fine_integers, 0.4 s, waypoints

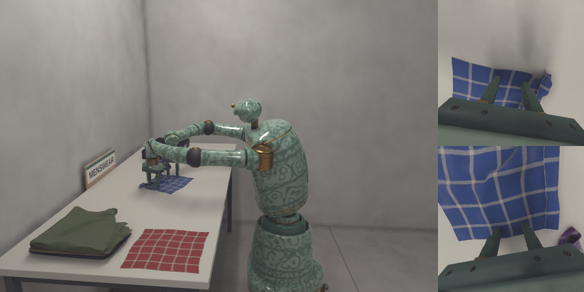R 647 -59 802, 1 1 -100, 98 -18 0, 45. L 709 127 804, 1 -1 -100, 92 -39 1, 45. Base. Camera 252 1713 1436, 7 -97 -25, -100 -7 0
64704,-5919,80174,-24062,-20143,-153,4481,70928,12740,80377,26119,17243,-23,4495,0,0,0

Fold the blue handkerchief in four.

64942,-5663,79838,-24042,-20192,-102,4481,71018,12415,80047,26258,17213,-22,4495,-2,-9,-3
